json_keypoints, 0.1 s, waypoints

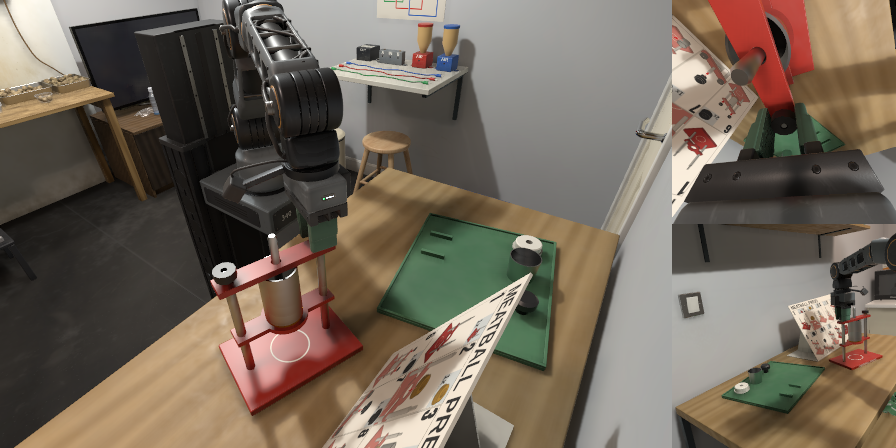R 509 -285 216, 1 0 -100, -90 44 -1, 28. Base. Camera 811 -605 545, -52 62 -58, 78 62 -4
{"arm": {"points": [508.1, -285.0, 335.5, 530.8, -295.4, 215.7, 487.6, -274.4, 215.3]}, "base": [0.0, 0.0, 0.000]}

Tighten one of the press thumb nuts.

{"arm": {"points": [509.3, -284.5, 335.7, 538.4, -297.8, 216.0, 482.5, -271.0, 215.5]}, "base": [1.1, 0.0, 0.001]}
